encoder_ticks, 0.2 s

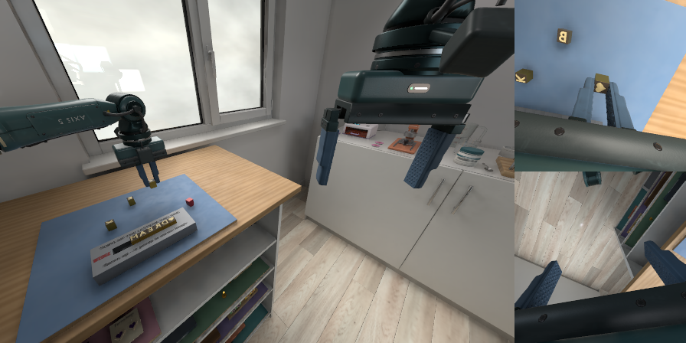R joints 147 36 -105 106 -42 98 -114, 327 -132 243, 0 0 -100, 0 100 0, 110. L joints 118 47 -114 74 -73 91 71, 540 347 88, 3 3 -100, 74 -68 0, 17. Torso joints 293. Base. Camera 120 5 358, 88 5 -48, 6 -100 0
3721,2462,849,3250,1575,3163,756,110,3395,2584,746,2895,1213,3087,2856,17,293,0,0,2048

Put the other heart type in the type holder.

3721,2463,849,3250,1575,3163,756,110,3431,2679,763,3093,1171,3097,2686,9,293,0,0,2048
